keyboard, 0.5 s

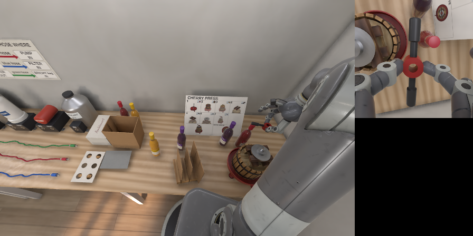R 465 524 400, -18 98 10, 28 -4 96, 26, tips 0 -27 175, 30 95 176, 0 22 177, -30 95 176. Base. Camera 840, 0 76 65, 100 0 0

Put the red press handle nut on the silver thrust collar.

> a40 r16 s89 q15 x15
